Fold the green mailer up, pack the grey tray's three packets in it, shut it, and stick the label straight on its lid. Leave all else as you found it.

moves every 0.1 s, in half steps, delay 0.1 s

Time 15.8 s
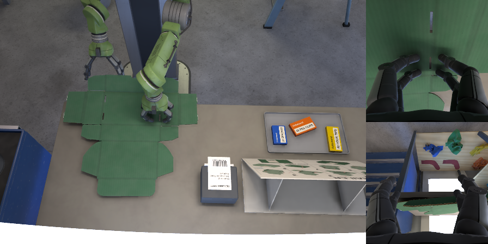C564 R413767434499588453600501499126t518428647i518572646m482569648r482429646e382707534 L470770388501600499600499499038t519531645i518477642m482479643r482528645e489714462

R503466462518500497500m500505498 Lt500507501m500485503r500508501
R503476474m500506498 Li500487503r500508501
R504488488 Lm500488502
Rm500506497e504552488 Lt500507501
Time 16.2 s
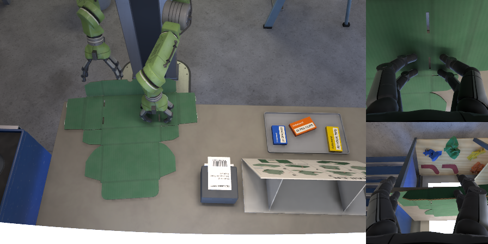C564 R413762429499592462600500499126t518428647i518572646m482569648r482429646e390709526 L470770388501600499600499498045t519533645i518473644m482472644r482532645e489714462

Rm500506497e504552490 Lr500507501
Rm500506497 Li500488502
Rm500506498 Lm500491502
R504494494502502500500m500506498
R503490478508502500500m500506498
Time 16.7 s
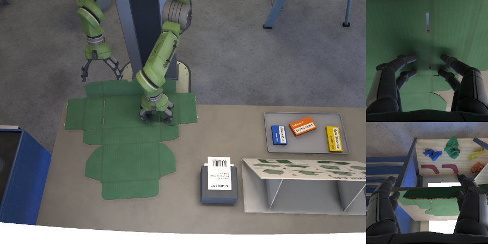C564 R413762429499592462600500499126t518428647i518572646m482571647r482429646e390709525 L470770388501600499600499498048t519534645i518471644m482469644r482533645e489714462

R505486460514502498500e528520439
R502486450518502497500e531520421
R502492448522502499500e531510411
R502502448526502499500m500502499e527502403 Lr500505501
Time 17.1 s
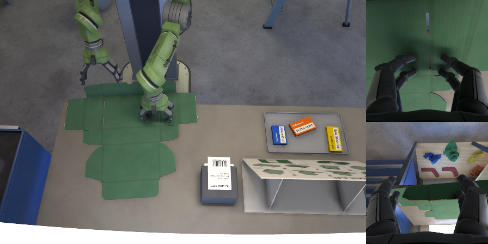C564 R413760423500595470600500499126t518428647i518572646m482574646r482429646e395712514 L470770388501600499600499498050t519535645i518469644m482469645r482534645e489714462

R502510448528502499500
R500518450530502501500m500499500
R501522458530502501500m500498501
R501514476520502501500m500496502
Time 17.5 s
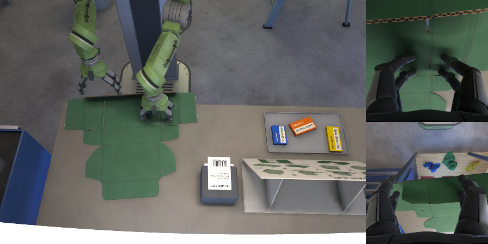C564 R413762413501599490600499499126t518428647i518572646m482577644r482429646e400712494 L470770388501600499600499498050t519535645i518469644m482468645r482534645e489714463

R502502496504502502500m500494503
R501488526486502502500m500493503
R500472552474504503500m500492503
R494452556476502503500m500492503
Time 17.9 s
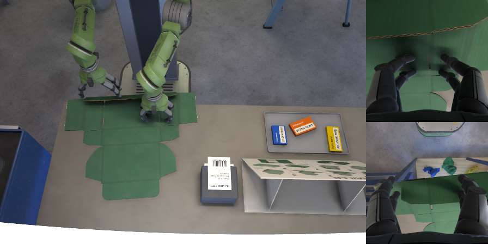C564 R413762412502600494600498499126t518428647i518572646m482576645r482428646e400711491 L470770388501600499600499498050t519535645i518469644m482468645r482534645e489714463

R489442542486502502500t500502499i500497500m500494501r500503500
R489450520496512502500t500503501i500494502m500495502r500506502
R490466504502522502500t500511503i500483504m500485503r500517504
R492482496504530500500t500522504i500467504m500468504r500533504
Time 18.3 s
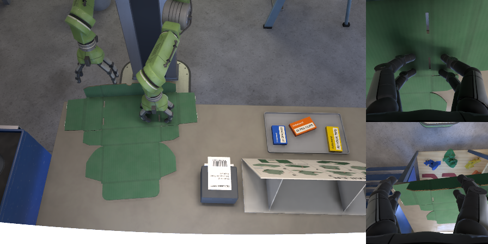C564 R411752421500598482600499495124t518430647i518569647m482568648r482431647e397709505 L470770388501600499600499498051t519535645i518469644m482468645r482535645e489714462

R494492494502534500500t500499499i500502499m500504498r500498499 L502522508
R496496492502536500500t500496497i500507496m500508496r500493496 L502504510
R498496490502536500500t500495497i500511496m500512496r500489496 L503486516
R496496492502534500500t500503498i500503497m500499497r500497497 L503482530t500501500r500502501
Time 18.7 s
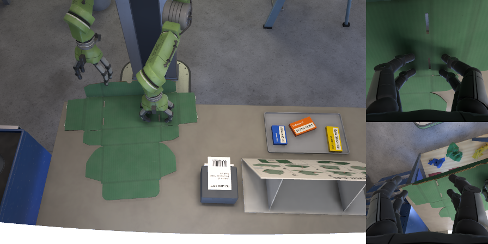C564 R410749420496599484596499471106t518437648i518558649m482559649r482442649e398707503 L470770389501600500600499498057t519538646i518466645m482466645r482537646e489714463

R496496496500534500500t500507499i500498499r500502499 L502484548t500502501i500497501m500496501r500503501
R496494498500536500500t500509500i500496500m500497500r500504500 L500492562m500498500
R496494498500536498500t500506500i500493500m500495500r500507500 L500498562t500501500
R496496496500536498500t500508500i500495500m500495500r500505500 L501510546
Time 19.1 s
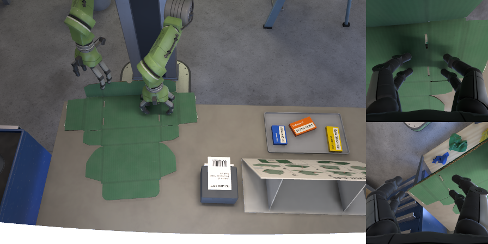C564 R408748418492599487584500446100t518443647i518558647m482558646r482442647e398704500 L470767398501600500600499498066t519541647i518460647m482460647r482540647e491715471

R496498494502536500500t500507500i500493500m500493500r500507500 L501520526
R496498492502534500500t500507500 L500528510
R496496492500534500500t500505500i500493500m500493500r500507500 L500530504
R494498492500534500500t500505500i500490500m500489500r500510500 L502528504r500499500
